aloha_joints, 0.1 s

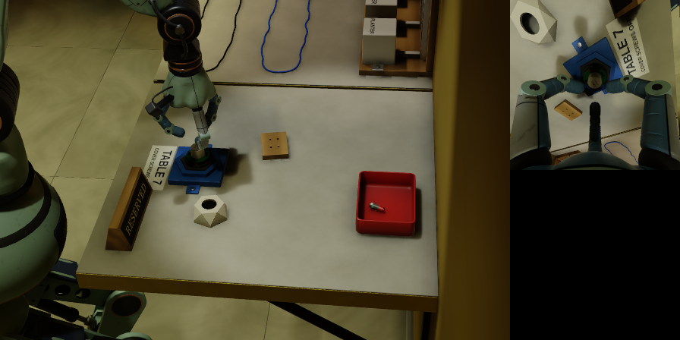R joints 6 -1 130 1 40 -107, 315 -34 81, 0 0 -100, -17 98 0, 36, tips 0 -26 132, 23 13 133, -22 13 133. Torso joints 164. Base. Camera 216 -1273 1037, 13 75 -65, 98 -21 -6
[0.101, -0.016, 2.265, 0.023, 0.700, -1.863, 0.25, 0.000, -0.026, 0.132, 0.023, 0.013, 0.133, -0.022, 0.013, 0.133, 0.164, 0.000, 0.000, 0.000]

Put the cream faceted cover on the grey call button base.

[0.101, -0.015, 2.264, 0.023, 0.700, -1.863, 0.27, 0.000, -0.028, 0.135, 0.025, 0.014, 0.135, -0.024, 0.014, 0.135, 0.164, 0.000, 0.000, 0.000]
